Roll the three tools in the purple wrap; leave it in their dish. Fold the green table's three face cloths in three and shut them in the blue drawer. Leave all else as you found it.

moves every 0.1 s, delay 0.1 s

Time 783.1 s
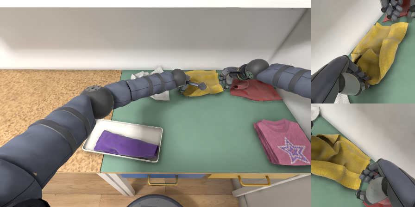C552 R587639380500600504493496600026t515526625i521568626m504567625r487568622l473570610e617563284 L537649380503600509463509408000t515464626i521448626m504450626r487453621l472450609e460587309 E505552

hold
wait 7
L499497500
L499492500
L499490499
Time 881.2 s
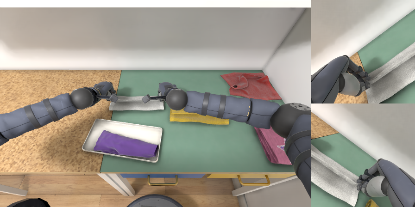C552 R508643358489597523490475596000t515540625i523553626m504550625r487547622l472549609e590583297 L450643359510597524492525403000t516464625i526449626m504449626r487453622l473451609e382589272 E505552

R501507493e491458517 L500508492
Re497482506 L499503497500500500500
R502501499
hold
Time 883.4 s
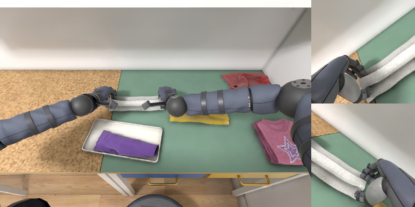C552 R508644357489596525491474596034t515523625i521571625m504572625r487571622l473574609e588572301 L450645357511596525492526404034t515478624i521428625m504429625r488428621l472426609e381589270 E505552

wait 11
L501500500
hold
hold
L500499500
hold
L500499499
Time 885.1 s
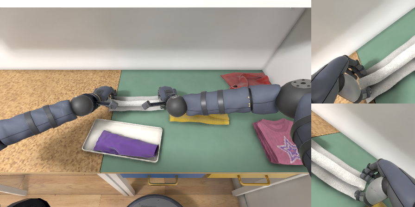C552 R508644357489596525491474596034t515523625i521571625m504572625r487571622l473574609e588572301 L450645357511596525492526404034t515478624i521428625m504429625r488428621l472426609e381589271 E505552

R500495496 L500496496
R501490491 L499491492
R501488489 L499488489
R501489489 L499488489
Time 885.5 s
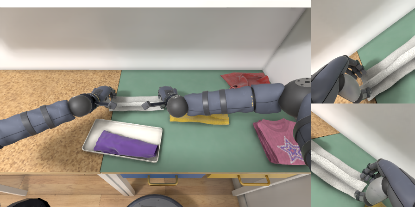C553 R509642354489596525491474596034t515523625i521571625m504572625r487571622l473574609e589571300 L450642355511596525492526404034t515478624i521428625m504429625r488428621l472426609e380588269 E505552

R502488492 L498488491
R503487495499500501500 L498488494499500500500
R504487497498500501500 L499487495498500500500
R504487497498500500500 L499486496498500500500
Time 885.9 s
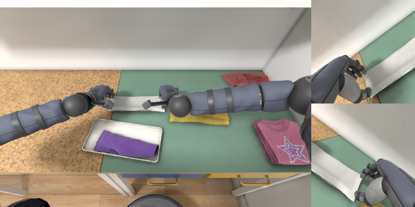C552 R510636351488596524491475596034t515523625i521571625m504572625r487571622l473574609e592568300 L449637351511596524492525404034t515478624i521428625m504429625r488428621l472426609e378585268 E505552

R505486498498500500500 L499486496498500499500
R507485499 L498485497498500499500
R508485499498499501500 L498485498498500500500
R508485500 L499485499498500500500
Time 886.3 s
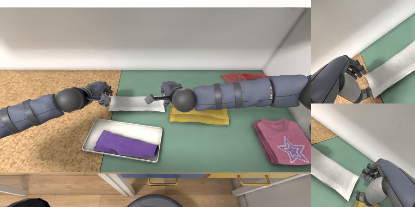C552 R512630350488597522491477597034t515523625i521571625m504572625r487571622l473574609e595563299 L449631350512597521492522403034t515478624i521428625m504429625r488428621l472426609e376582267 E505552

R505490500499500500500 L500490499
hold
R500500500
hold
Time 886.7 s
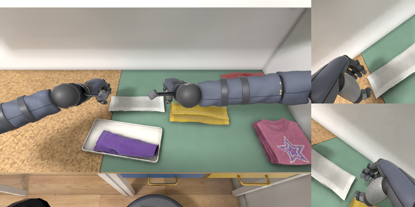C552 R514627350488597520491479597034t515523625i521571625m504572625r487571622l473574609e597560298 L449627349512597520492521403034t515478624i521428625m504429625r488428621l472426609e376580267 E505552

L500500500
hold
R509497503499501500500
R527492511499504499500
R541488516499506499500
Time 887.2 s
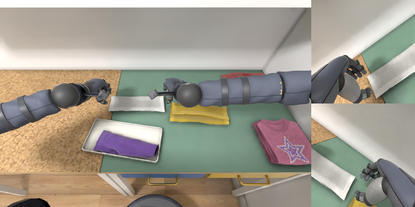C552 R517626351488597519492480598034t515523625i521571625m504572625r487571622l473574609e601558297 L449627349512597520492521403034t515478624i521428625m504429625r488428621l472426609e376580267 E505552

R546488517499506499500
R546489517499506498500e521486485 Le500500500
R546491517499507498500e518488486
R546493517499507498500e517490486
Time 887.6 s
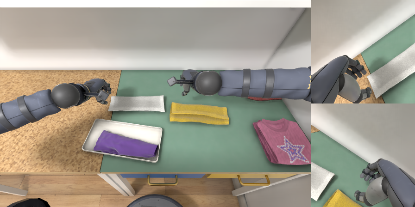C552 R536621359492598519501481598034t515523625i521571625m504572625r487571622l473574609e610553290 L449627349512597520492521403034t515478624i521428625m504429625r488428621l472426609e375580267 E505552

R546495516499506498500
R546497516499506498500
R547500515498507498500
R547499515499506498500
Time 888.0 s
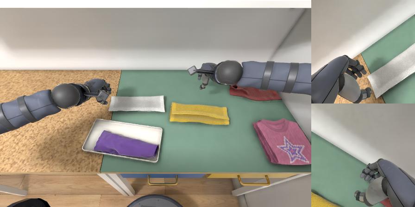C552 R557620366497598518510483598034t515523625i521571625m504572625r487571622l473574609e617551284 L449627349512597520492521403034t515478624i521428625m504429625r488428621l472426609e375580267 E505552

R546500515499506499500
R547501515499506499500
R547501515499506498500
R548501514498506498500
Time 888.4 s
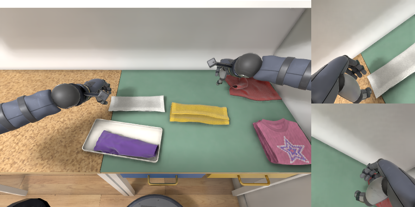C552 R578620373500599516519484597034t515523625i520571625m504572625r487571622l473574609e621551280 L449627349512597520492521403034t515478624i521428625m504429625r488428621l472426609e376580267 E505552

R547502514498506498500e502496497
R538502511499505499500
R519501506500503499500
R505500501
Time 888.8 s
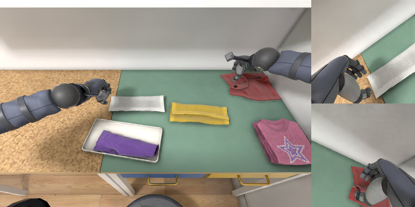C553 R596620378503599513526486596034t515523625i520571625m504572625r487571622l473574609e621550279 L449627349512597520492521403034t515478624i521428625m504429625r488428621l472426609e375580267 E505552

hold
hold
R509507516501500500500t500505500i501496500m500495500r500496500l500495500
R518514532501499500500
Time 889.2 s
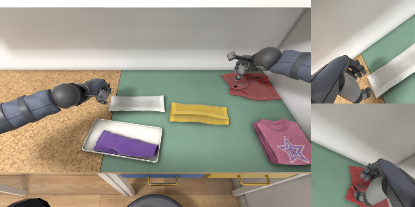C552 R596621379504599514526486595034t515523625i521571625m504572625r487571622l473574609e620551281 L449627349512597520492521403034t515478624i521428625m504429625r488428621l472426609e376580267 E505552

R519518537501499500500
R517517534502499499500t500503499i499500500m501500500
R515517528503499499500t500509498i499497500m500498500
R513517522503499499500t500502499i500501500m500499500
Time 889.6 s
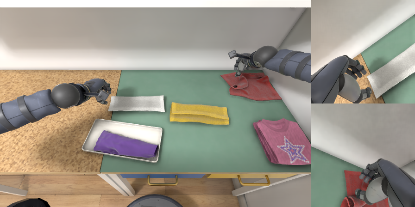C553 R604627392504599515525485596025t515528624i521568625m504567625r487567622l473569609e613556288 L449627349512597520492521403034t515478624i521428625m504429625r488428621l472426609e375580267 E505552

R510518517502499499500t500506498i500497499m500498499
R506519512502499500500t499495501i500500501m500501500
R503520506502499500500m500501501
R501520502m500501501
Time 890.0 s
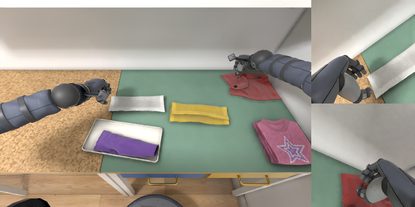C553 R608636401504598518523481595020t515531623i521566625m504566625r487567622l473569609e604566294 L449627349512597520492521403034t515478624i521428625m504429625r488428621l472426609e376580267 E505552

R500520500t500498501
R500519500
R500516500
R500513500
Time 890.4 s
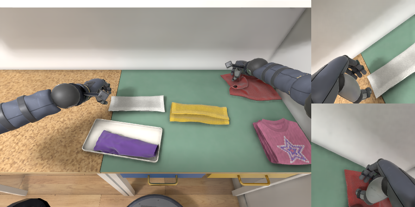C552 R608645401504598519523481595024t515528625i521567626m504567626r487567622l473569609e600572295 L449627349512597520492521403034t515478624i521428625m504429625r488428621l472426609e376580267 E505552

R500510500
R500507500
R500503500
hold
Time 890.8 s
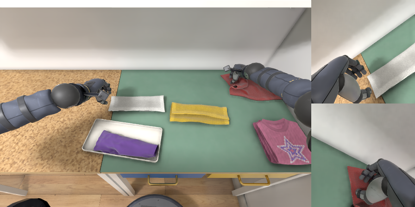C552 R608648401504598519523481595024t515528625i521567626m504567626r487567622l473569609e598575295 L449627349512597520492521403034t515478624i521428625m504429625r488428621l472426609e376580267 E505552

hold
Rt501499500
R499501500
R490501500500499500500
R480501500500498500500
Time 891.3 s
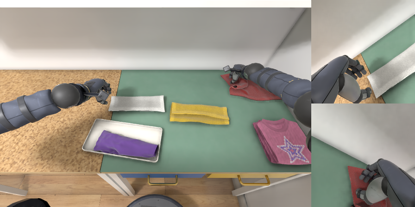C552 R606649401504598519522481596023t515528624i521567626m504567626r487567622l473569609e598574295 L449627349512597520492521403034t515478624i521428625m504429625r488428621l472426609e375580267 E505552

R475501500t501498500
R474501501500499500500
R474501501500498500500t501497500
R475500500500498500500
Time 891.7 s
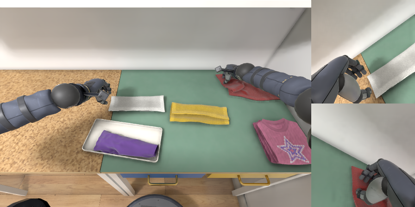C552 R596649401504598519520481596023t515528624i521567626m504567626r487567622l473569609e597572296 L449627349512597520492521403034t515478624i521428625m504429625r488428621l472426609e376580267 E505552

R476500500500498500500
R476500500500498500500
R475501500500498500500t502498501
R474501500
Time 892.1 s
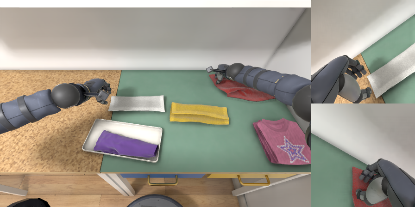C552 R585649401504598519517481597025t515527624i521567626m504567626r487567622l473569609e595571298 L449627349512597520492521403034t515478624i521428625m504429625r488428621l472426609e376580267 E505552

R475500500500498500500
R476501500
R476501500500498500500
R475501500
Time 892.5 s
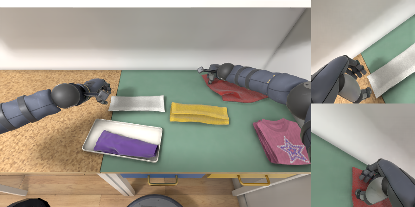C552 R574648401503598519514481597025t515527624i521567626m504567626r487567622l473569609e592571299 L449627349512597520492521403034t515478624i521428625m504429625r488428621l472426609e376580267 E505552

R475501500500498501500t501499501
R475501500
R475501500500498500500
R475501499t501499500
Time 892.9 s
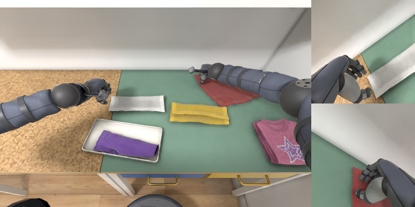C552 R563648401502598519512481597025t515527625i521567626m504567626r487567622l473569609e588571301 L449627349512597520492521403034t515478624i521428625m504429625r488428621l472426609e376580267 E505552

R475501500500498500500t501499500
R476501500
R476501500500498500500
R476501500
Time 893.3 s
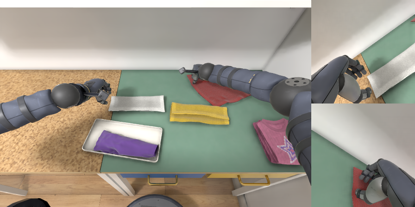C552 R552648400502598519509481598024t515527625i521567626m504567626r487567622l473569609e583572302 L449627349512597520492521403034t515478624i521428625m504429625r488428621l472426609e376580267 E505552

R475501500500498500500t500499500
R475501500
R475501500500498500500
R477501501t501499500
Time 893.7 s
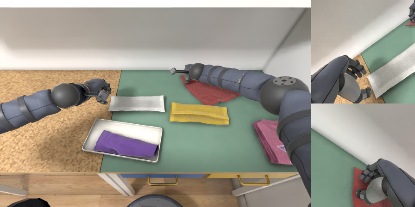C552 R543649400502598519507481598024t514528624i521567626m504567626r487567622l473569609e579572304 L449627349512597520492521403034t515478624i521428625m504429625r488428621l472426609e376580267 E505552

R486500501
R495500500
Rt502498500
hold
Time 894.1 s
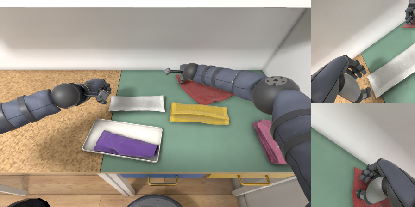C552 R538649400501598519506481598024t515528624i521567626m504567626r487567622l473569609e575573304 L449627349512597520492521403034t515478624i521428625m504429625r488428621l472426609e376580267 E505552

R500500501501499500500
R493500504502498500500
R487500507503497500500
R484500508504497500500
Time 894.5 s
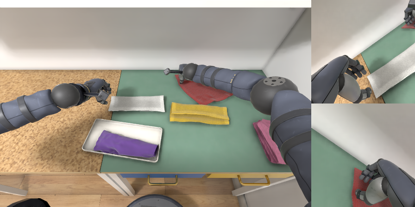C552 R535648402501598521503479598025t515526624i521567626m504567626r487567622l473569609e572574305 L449627349512597520492521403034t515478624i521428625m504429625r488428621l472426609e375580267 E505552

R484501508505497500500
R484501508504497500500
R484500508504497500500
R484500509504496500500t501500501
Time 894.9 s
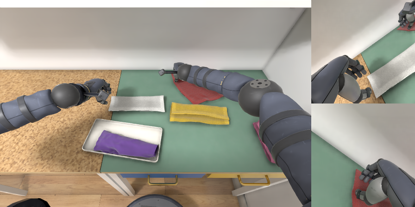C552 R528648406500596527499473596025t515527624i521567626m504567626r487567622l473569609e565576305 L449627349512597520492521403034t515478624i521428625m504429625r488428621l472426609e375580267 E505552

R485500508504496500500
R491501505503498500500
hold
hold
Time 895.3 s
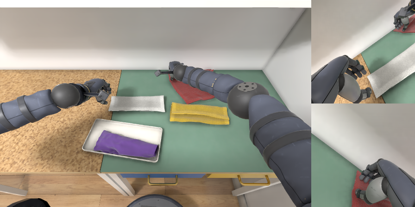C552 R524648408499595531495469595024t515528625i521567626m504567626r487567622l473569609e561578305 L449627349512597520492521403034t515478624i521428625m504429625r488428621l472426609e376580267 E505552

Rt500499500
R501498500 L502500501500501500500t500496500i500504500m500504500r500504500l501504500
R508483496500502500500 L513499503499502500500r500505500l501505500
R517469493500503500500 L526497504498503500500t500496500i500504500m500504500e513508519
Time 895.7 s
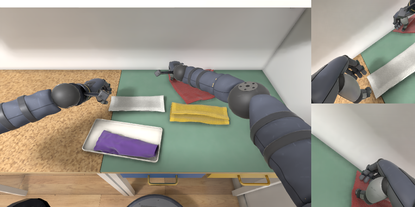C552 R525645407499595531496469595024t515527625i521567626m504567626r487567622l473569609e565575305 L451627350513597519491521403029t515475624i521431625m504432625r488431621l473430609e377581269 E505552

R527470491499503501500 L534497504498503501500i500501500m500501500e519511525
R532480489497502501500e537476497 L537498504499502501500t501492498i500504499m500502499e523514526
R537487488496500500500 L537500505499502501500t500499500i500501500m500501500
R541490488496500500500 L537501505498501501500t500493498i500504499m500502499
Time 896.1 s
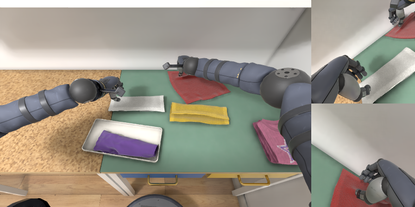C552 R538635403499596528499472596025t515527625i521567626m504567626r487567622l473569609e581565304 L466627352512598517487518402020t516470623i521435625m504434625r488433621l473431609e386586280 E505552

R546492488496500501500 L539502505498501501500t500501500i500499500m500499500
R548493487496500501500 L541502505498501501500t500493499i500503500m500501500
R548494487496500500500 L541502504499502502500t500502501i500499501m500499501
R545496488495499500500 L541501505499502502500t500496499i500503499m500502500e535507523
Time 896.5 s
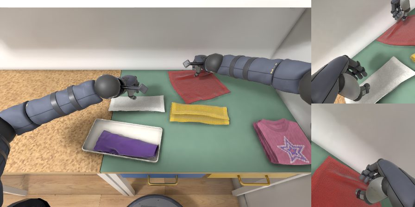C552 R556633398499597523500477597025t515527625i521567626m504567626r487567622l473569609e593561300 L481627354511599513485515402016t516467623i521436625m504434625r488433621l473431609e396591288 E505552

R540497489495499501500 L540502505498501501500t499506501i500497500m500499500e536504522
R536498490496500501500 L540503506498501501500e537504520
R532500491496500500500 L540504506t500506502i500497501e539505517
R529501492496500500500 L541505507499500501500e540504515
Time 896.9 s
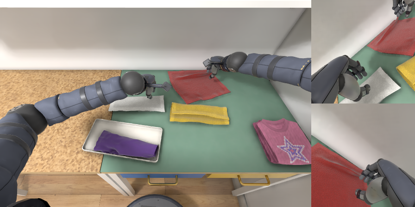C552 R575632392498599516499484599025t515527625i521567626m504567626r487567622l473569609e606555293 L501629357509599510483512402023t515472624i521434625m504434625r488433621l473431609e417594300 E505552

R526502492497500500500 L540507507498500502500
R525503492497500500500 L540509508498500502500
R524504492496500500500 L541510510498500501500
R522505493496500500500 L541512510499500501500
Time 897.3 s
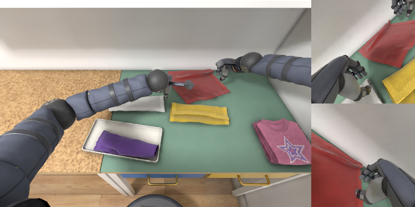C552 R586633389498599511499489599025t515527625i521567626m504567626r487567622l473569609e610555290 L519633360506600507483508402025t515473625i521434625m504433625r488433621l473431609e436596305 E505552

R520507494496500500500 L541513511499500502500
R518508494496500500500 L541514511499499502500e548494504
R516508494496500500500 L542515511498499501500e549491502
R513508495497500500500 L539515511498500501500e546485501
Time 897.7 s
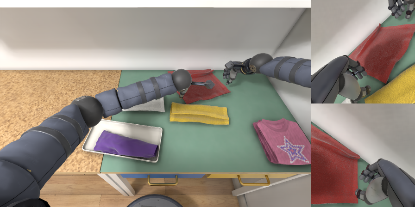C552 R594636386498600505499495600025t515527625i521567626m504567626r487567622l473569609e613557288 L537639365503600504483504401024t515473625i521434625m504433625r488433621l473431609e457593306 E505552

R507506497 L524508507e528487501
R502502499499500499500 L507502503501500500500
hold
hold
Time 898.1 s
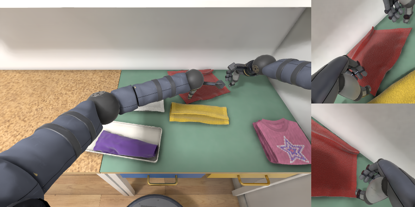C552 R596638385498600504499496600025t515527625i521567626m504567626r487567622l473569609e612558288 L543641367502600503483504402024t515473625i521434625m504433625r488433621l473431609e464590307 E505552

hold
hold
R501501500
L500500500
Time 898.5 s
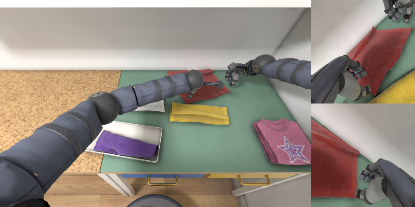C552 R596638385498600504499496600025t515527625i521567626m504567626r487567622l473569609e612558288 L543641367502600504483504402024t515473625i521434625m504433625r488433621l473431609e464590307 E505552

hold
hold
hold
R499509499 L500505499
R498517498 L499510498e499499501
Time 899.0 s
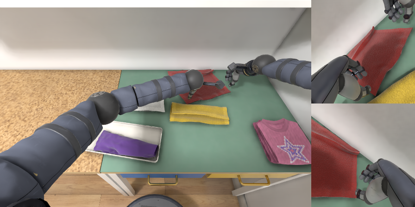C552 R596638386498600504499496600025t515527625i521567626m504567626r487567622l473569609e612559288 L543642367502600504483504402024t515473625i521434625m504433625r488433621l473431609e464590306 E505552

R497519498 L499512498e498498501
R498516499 L498510499e499498501
R499514499 L499509498e500498501
R499511499 L499508499e500498501
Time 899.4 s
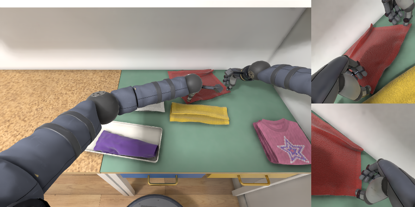C553 R595646385499600503499497600025t515527625i521567626m504567626r487567622l473569609e611563289 L543647366502600504483504402024t515473625i521434625m504433625r488433621l473431609e464590307 E505552

R499508499 L500508500e501498501
R500507500 L500506500e502498501
L500503500e501499500
Rt500501500 Le500499500
